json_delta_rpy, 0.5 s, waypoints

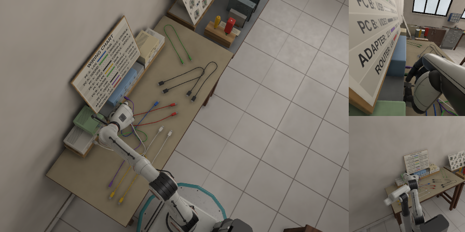R 679 -310 63, 44 -22 -87, -28 -96 10, 5, tips 17 48 153, 25 84 159, 9 64 89, -14 61 80, -31 59 72. Base. Camera 135 172 1973, 13 -31 -94, -85 -52 6

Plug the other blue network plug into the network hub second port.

{"arm": {"position": {"x": -45.1, "y": -28.3, "z": 22.7}, "rotation": {"roll": 1.6, "pitch": 0.3, "yaw": -14.2}, "grip": 0.10, "thumb": {"thumb_x": 6.9, "thumb_y": -6.0, "thumb_z": 1.0}, "index": {"index_x": -0.6, "index_y": 8.4, "index_z": -1.7}, "middle": {"middle_x": 0.0, "middle_y": -2.3, "middle_z": 15.6}, "ring": {"ring_x": 0.2, "ring_y": -3.2, "ring_z": 10.9}, "little": {"little_x": 1.1, "little_y": -3.4, "little_z": 11.0}}, "base": {"forward": -0.1, "left": 0.0, "turn_left": 0.0}}
